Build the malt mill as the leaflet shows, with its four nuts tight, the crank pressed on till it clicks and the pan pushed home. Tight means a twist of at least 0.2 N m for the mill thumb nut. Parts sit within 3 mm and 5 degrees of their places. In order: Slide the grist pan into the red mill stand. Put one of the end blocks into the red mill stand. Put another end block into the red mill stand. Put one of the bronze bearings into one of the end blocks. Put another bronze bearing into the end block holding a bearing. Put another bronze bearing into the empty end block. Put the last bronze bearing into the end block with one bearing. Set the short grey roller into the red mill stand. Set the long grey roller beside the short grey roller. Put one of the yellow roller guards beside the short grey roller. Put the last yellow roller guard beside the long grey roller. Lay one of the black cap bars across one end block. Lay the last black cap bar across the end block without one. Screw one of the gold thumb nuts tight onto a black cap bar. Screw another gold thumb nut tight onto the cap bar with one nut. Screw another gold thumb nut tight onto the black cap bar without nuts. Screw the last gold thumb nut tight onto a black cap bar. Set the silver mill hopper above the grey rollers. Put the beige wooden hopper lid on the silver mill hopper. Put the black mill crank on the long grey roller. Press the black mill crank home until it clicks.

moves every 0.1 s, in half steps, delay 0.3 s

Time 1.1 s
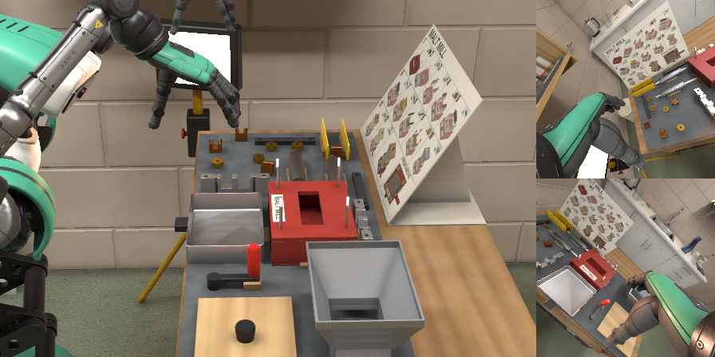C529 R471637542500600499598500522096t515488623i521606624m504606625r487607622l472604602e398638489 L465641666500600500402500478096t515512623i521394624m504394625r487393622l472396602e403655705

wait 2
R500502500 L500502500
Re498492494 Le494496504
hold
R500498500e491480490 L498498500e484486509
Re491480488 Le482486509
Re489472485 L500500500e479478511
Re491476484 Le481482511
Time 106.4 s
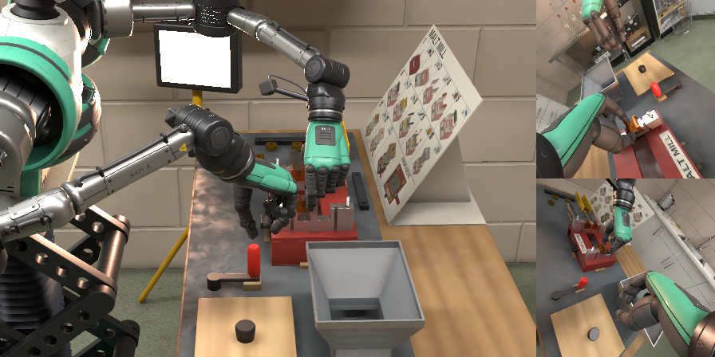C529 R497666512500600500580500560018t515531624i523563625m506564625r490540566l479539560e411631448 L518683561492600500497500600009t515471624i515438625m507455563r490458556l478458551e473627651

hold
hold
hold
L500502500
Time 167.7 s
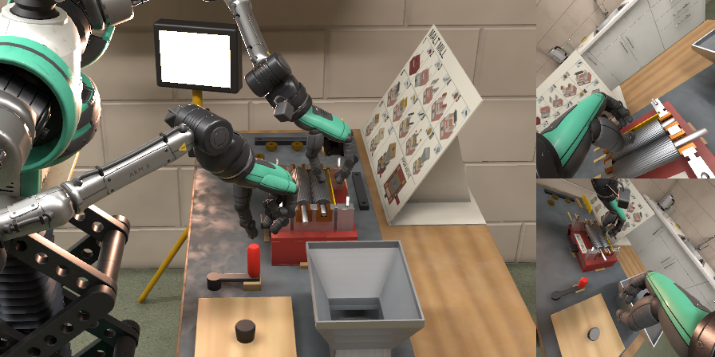C529 R497666512500600500580500560018t515531624i523563625m506564625r490540566l479539560e411630448 L528681579505600499400505495016t515470625i523439625m506439626r490459566l478461559e471608655

L512478589e463494566
L513498607500500504500e457506575
L514504611500502502500e453508573
L512512613502502502500e451510567
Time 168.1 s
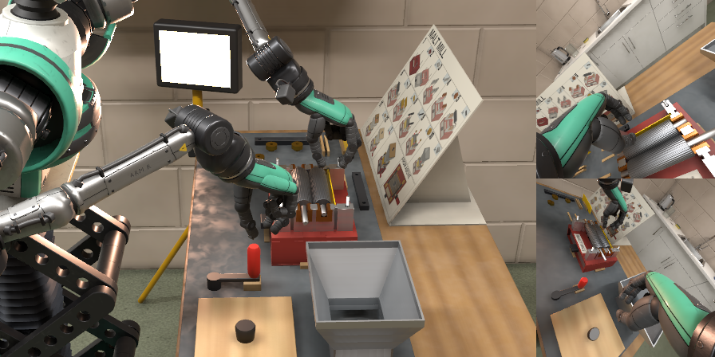C529 R497666512500600500580500560018t515531624i523563625m506564625r490540566l479539560e411631448 L530674586505600499400505495022t515473625i523435625m506435625r490459566l479461559e467605661

L512516611e452516561
L514516611500500502500e452518555
L512520611e453518549
L512524611502500502500
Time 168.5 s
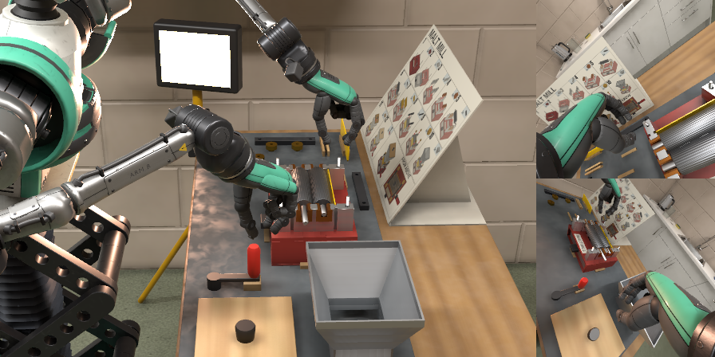C529 R497666513500600500580500560018t515531624i523563625m506564625r490540566l479539560e411631448 L533675608504600499400503496022t515472625i523434625m506435625r490459566l479461559e459606676

L512524611
L512528611500500502500
L515528609500500502500
L513532607e475512518
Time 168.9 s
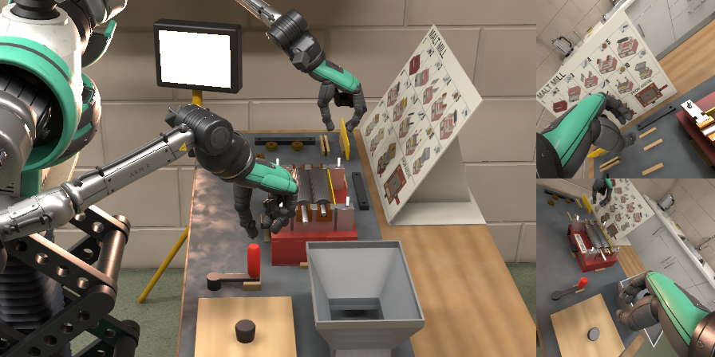C529 R497666513500600500580500560018t515531624i523563625m506564625r490540566l479539560e411630448 L536679631502600499400502496022t515472625i523434625m506435625r490459566l479461559e449610686

L513534605
L512536591502500500500
L507540571
L505532542
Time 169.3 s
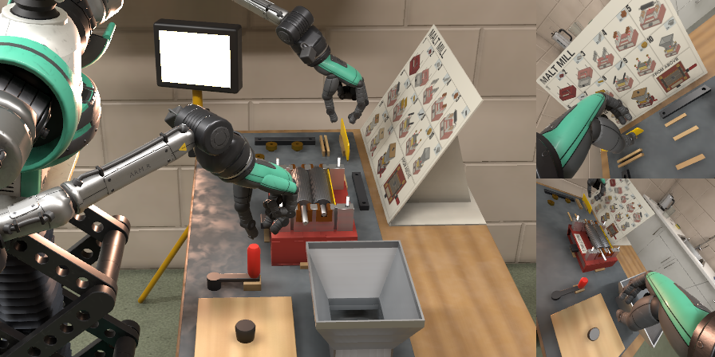C529 R497666513500600500580500560018t515531624i523563625m506564625r490540566l479539560e411631448 L540685653501600500400500496022t515472625i523434625m506435625r490459566l479461559e443614692

L503522518500500500500
hold
hold
hold
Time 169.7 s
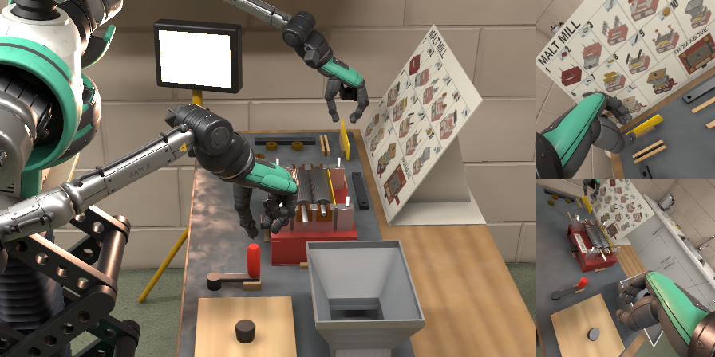C529 R497666513500600500580500560018t515531624i523563625m506564625r490540566l479539560e411631448 L542693668500600500400500496022t515472625i523434625m506435625r490459566l479461559e441618693

L498500500
hold
hold
hold
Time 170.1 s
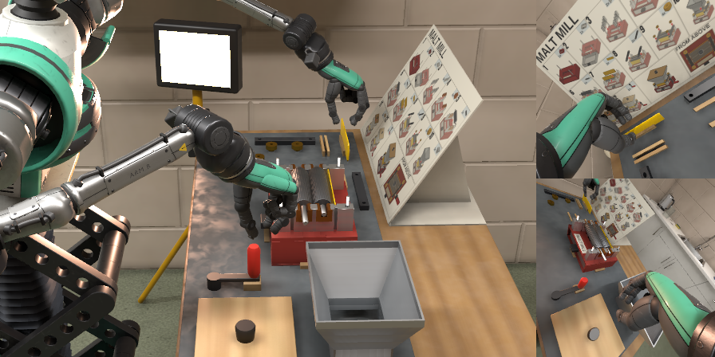C529 R497666513500600500580500560018t515531624i523563625m506564625r490540566l479539560e411631448 L542694669500600500400500496022t515472625i523434625m506435625r490459566l479461559e441618693

hold
L502504500
L502510502500500502500
L502520502
L502528502500498502500
L502530502
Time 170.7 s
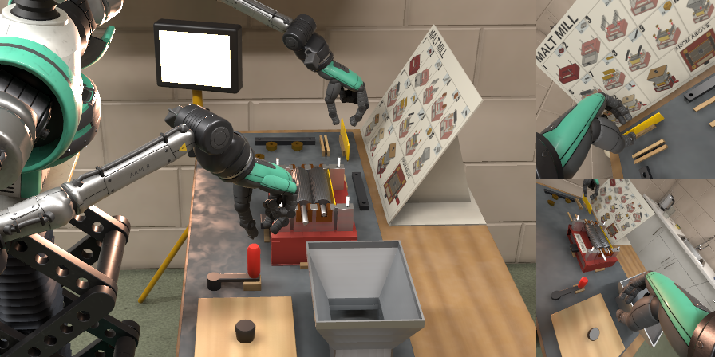C529 R497666513500600500580500560018t515531624i523563625m506564625r490540566l479539560e411631448 L542695669500600500400500496022t515472625i523434625m506435625r490459566l479461559e441618693

L500526502
L500518500
L500508500
L500502500
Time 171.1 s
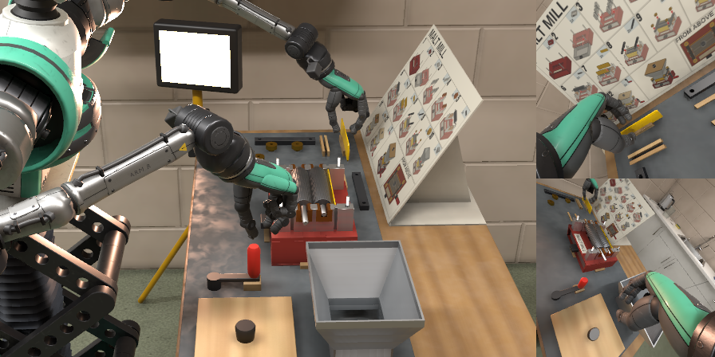C529 R497666513500600500580500560018t515531624i523563625m506564625r490540566l479539560e411631448 L543700669499600500400499496022t515472625i523434625m506435625r490459566l479461559e443620692

hold
Lt500494500i500504500m500505500
hold
Lt500494500i500504500m500506500
Lt500495500i500505500m500506500
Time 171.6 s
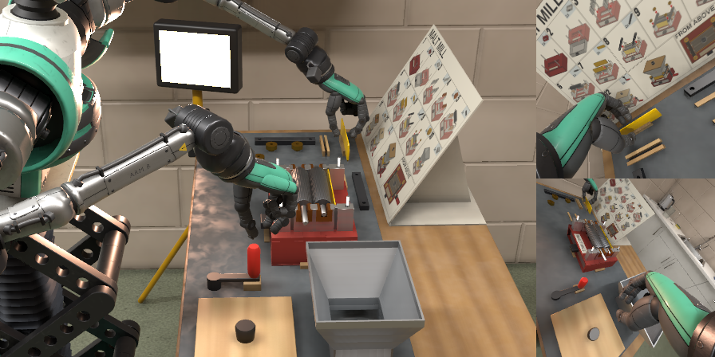C529 R497666512500600500580500560018t515531624i523563625m506564625r490540566l479539560e411631448 L543702669499600500400499495022t515472625i523435625m506435625r490459566l479461559e444621692

Lt500495500m500506500
Lt500495500i500505500m500506500
Lt500495500i500505500m500506500
Lt500499499i500505500m500501499
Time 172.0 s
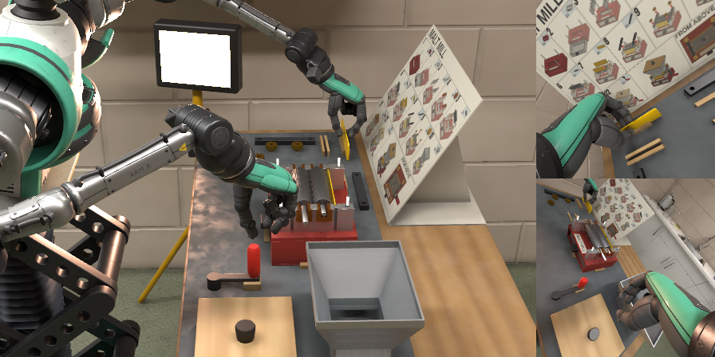C529 R497666513500600500580500560018t515531624i523563625m506564625r490540566l479539560e411631448 L543702669499600500400499495007t515464625i523441625m506443626r490459566l479461559e444621692

Li500505500
Lt500492498i500501499m499504498
Lt501486496i499503498m499507498r500500498l500500498
Lt501481494i498505497m499509497r500500497
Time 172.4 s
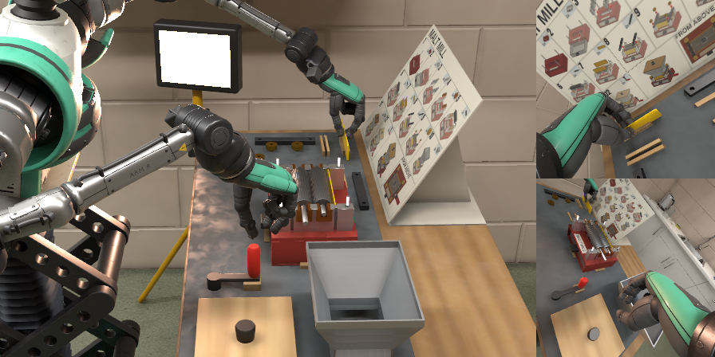C529 R497666512500600500580500560018t515531624i523563625m506564625r490540566l479539560e411631448 L543702669499600500400499496002t515462625i524446626m507445626r490459566l479461559e444621692

Li498507497l501500497
Lt501484494m500510495r500500497
Lr500500497l501500498
Ll500500498
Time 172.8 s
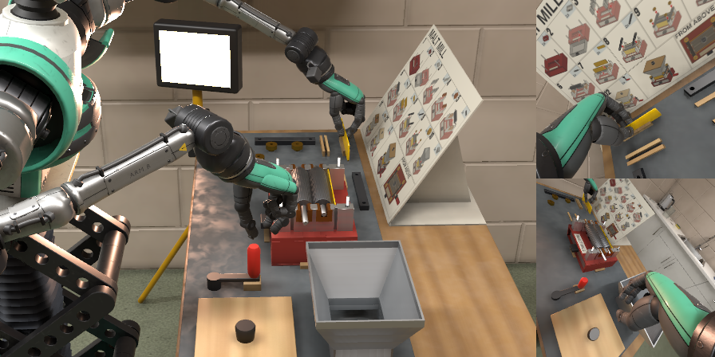C529 R497666512500600500580500560018t515531624i523563625m506564625r490540566l479539560e411631448 L543702669499600500400499496000t515460625i523446625m506446626r490459564l479461558e444621692

Lr500500497l500500498
L498496500
L498488500r500499497l500499498
L497472492e496484502
L494452478
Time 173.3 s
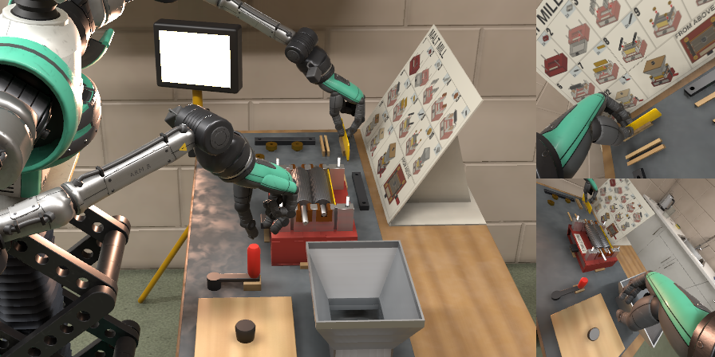C529 R497666513500600500580500560018t515531624i523563625m506564625r490540566l479539560e411631448 L543702669499600500400499496000t515460625i523446625m508446626r490460560l479460554e444621692

L485438455r499499498l500499498
L477434430
L472436414
L470440406
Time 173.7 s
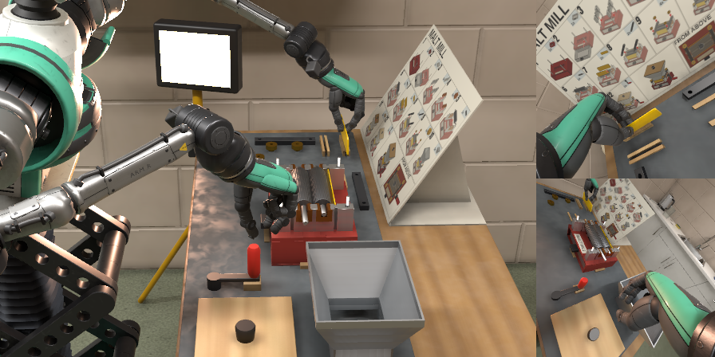C529 R497666513500600500580500560018t515531624i523563625m506564625r490540566l479539560e411631448 L542697667499600500400499496000t515460625i523446625m508446626r490459557l479459552e443618692

L469446402e507472492
L467450400e515470487
L467450398e521472481
L465454397e528470474
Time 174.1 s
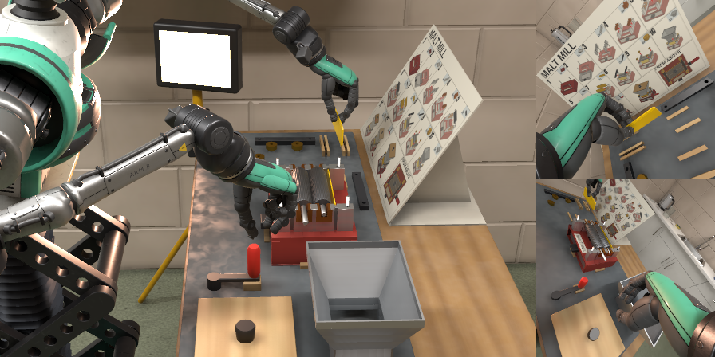C529 R497666513500600500580500560018t515531624i523563625m506564625r490540566l479539560e411631448 L536684651499600500400499495000t516460625i523446625m508446626r490458556l478459551e441614693

L467456396500502500500
L465462395
L465466393
L465470393e543468451
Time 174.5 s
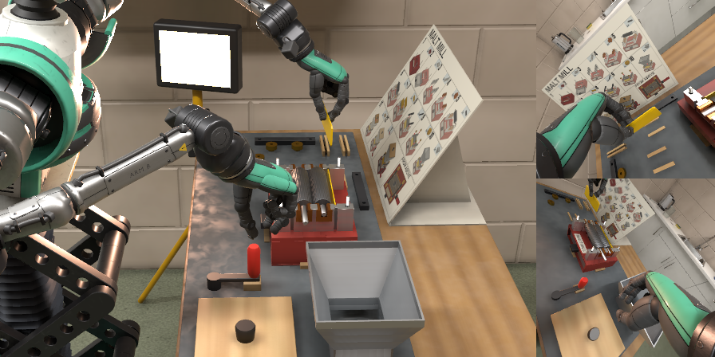C529 R497666513500600500580500560018t515531624i523563625m506564625r490540566l479539560e411631448 L529674631499600500400499495000t516460625i523446625m508446626r490458556l478459551e445608689

L465478393e546466441
L463484391e549472433
L463500393e549482431
L467514398e549492427
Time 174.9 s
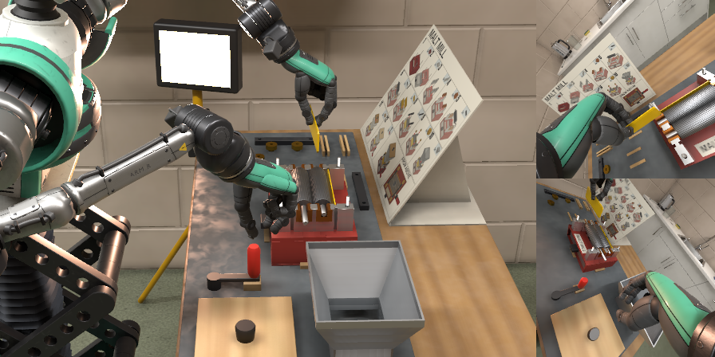C529 R497666513500600500580500560018t515531624i523563625m506564625r490540566l479539560e411631448 L521667609500600500400500496000t516460625i523446625m508446626r490458556l478459551e453603681

L472530414e543500435
L478540438
L488534465
L495524486
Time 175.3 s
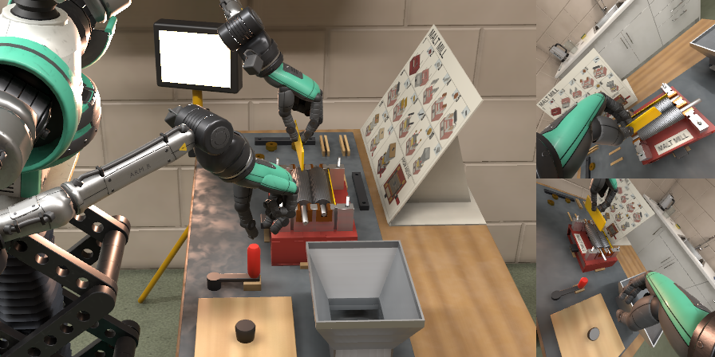C529 R497666512500600500580500560018t515531624i523563625m506564625r490540566l479539560e411631448 L513666588500600500400500496000t516460625i523446625m508446626r490458556l478459551e462598666

L500510498
hold
hold
hold
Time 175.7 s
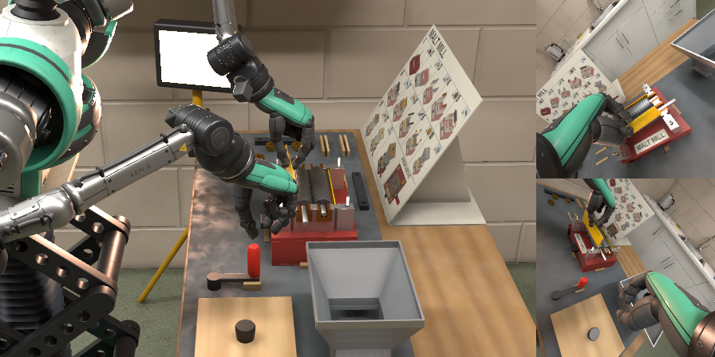C529 R497666512500600500580500560018t515531624i523563625m506564625r490540566l479539560e411631448 L510673579499600500400499496000t516460625i523446625m508446626r490458556l478459551e467600658

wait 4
L498500500504506496500t502484494i499506498m498510495r500499500
L498502500506510496500
L498502500506508496500
hold
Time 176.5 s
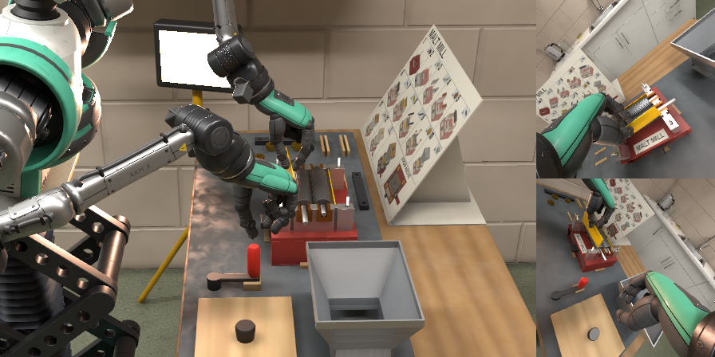C529 R497666512500600500580500560018t515531624i523563625m506564625r490540566l479539560e411631448 L510674579500600500400500496000t516460625i523446625m508446626r490458556l478459551e467601658

L500502500
L500506502
L500508502
L500506500
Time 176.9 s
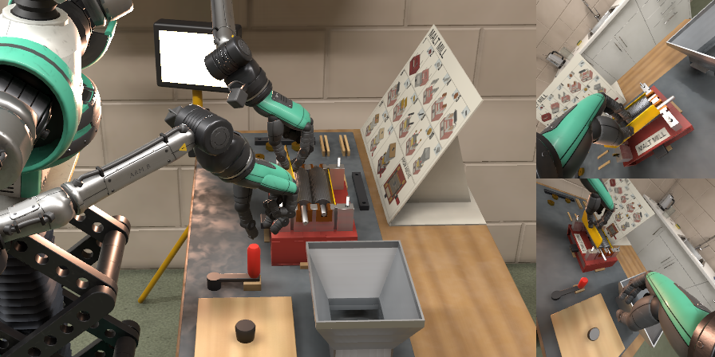C529 R497666512500600500580500560018t515531624i523563625m506564625r490540566l479539560e411631448 L510674579502600504400502501000t516460625i524445625m507447626r490457556l478459551e467600658

L498504500
hold
L498502500t500485494m499508496
L502502498
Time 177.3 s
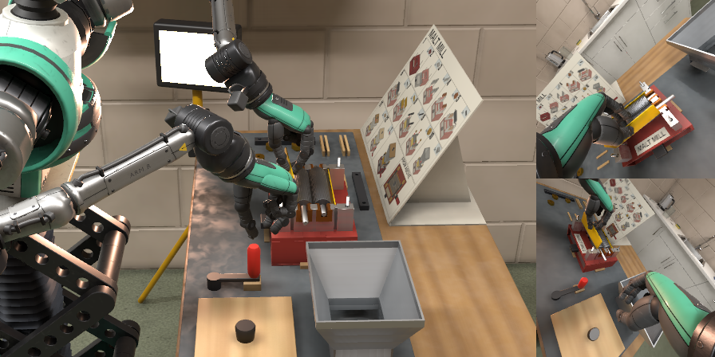C529 R497666513500600500580500560018t515531624i523563625m506564625r490540566l479539560e411631448 L510676579502600504400502501000t516460625i524445625m507447626r490457556l478459551e467601658

hold
L502504500
L500504500
L498506500
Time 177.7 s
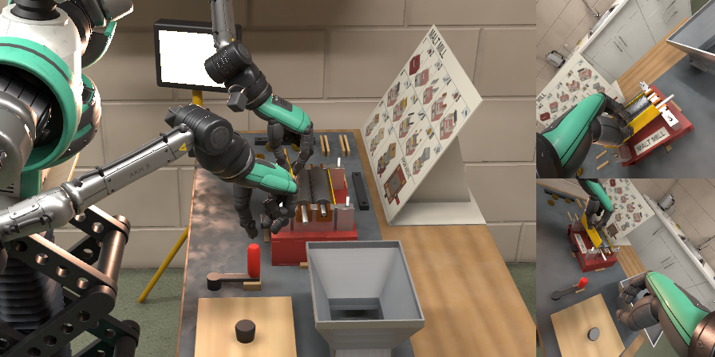C529 R497666513500600500580500560018t515531624i523563625m506564625r490540566l479539560e411631448 L510676579502600504400502501000t516460624i524445625m507447626r490457556l478459551e468601658

L498510498
L498514498
L500510500
hold
